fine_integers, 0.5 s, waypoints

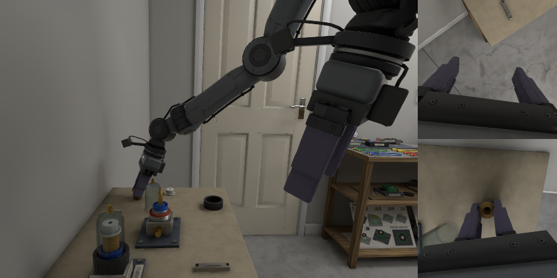R 505 -368 27, 37 9 -93, 26 -97 0, 25. L 202 116 253, 19 -17 -97, -67 -74 0, 94. Base. Camera 353 384 344, -9 -98 -19, -100 8 4
50463,-36821,2741,-30113,-3997,-5907,2482,20171,11617,25265,28261,-10960,3633,9400,0,0,0

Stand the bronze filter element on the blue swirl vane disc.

48530,-32695,12006,-30091,-4104,-5907,2087,20167,11642,25238,28259,-10992,3645,9400,-13,-8,0
